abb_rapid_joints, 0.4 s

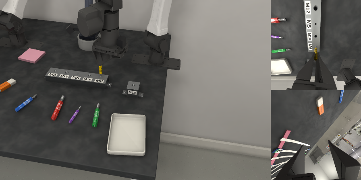R joints -17 -48 149 31 76 31, 292 -302 106, 75 3 -66, 43 74 53, 75. L joints 38 -7 118 69 91 116, 240 114 89, 1 1 -100, -98 21 -1, 9. Camera 916 328 585, -74 -9 -66, -16 99 4
T_ROB_R: MoveAbsJ [-16.6,-47.8,149.4,31.0,75.7,31.3], vmax, fine, tool0;
T_ROB_R: g_MoveTo 75.0;
T_ROB_L: MoveAbsJ [37.6,-7.1,118.4,68.7,90.7,115.6], vmax, fine, tool0;
T_ROB_L: g_MoveTo 9.0;

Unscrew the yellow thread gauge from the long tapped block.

T_ROB_L: MoveAbsJ [37.5,-7.1,118.6,68.2,91.2,112.5], vmax, fine, tool0;
T_ROB_L: g_MoveTo 24.9;
